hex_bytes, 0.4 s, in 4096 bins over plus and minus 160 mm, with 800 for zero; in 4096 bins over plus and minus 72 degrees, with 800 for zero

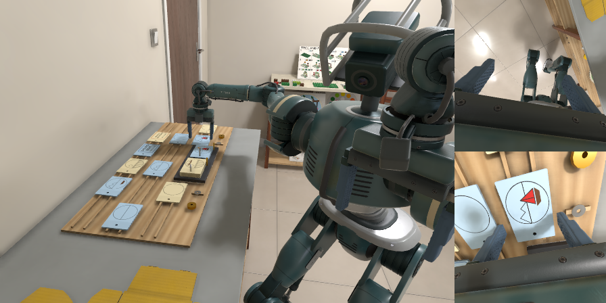R -106 515 1223, 0 100 -1, 99 0 -11, 84. L 212 252 314, 0 100 0, -61 0 79, 110. Base. Camera 560, 1 43 90, 100 -2 0

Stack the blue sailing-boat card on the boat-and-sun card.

81E80B8BF8008008003D6800800800800800800000800800800
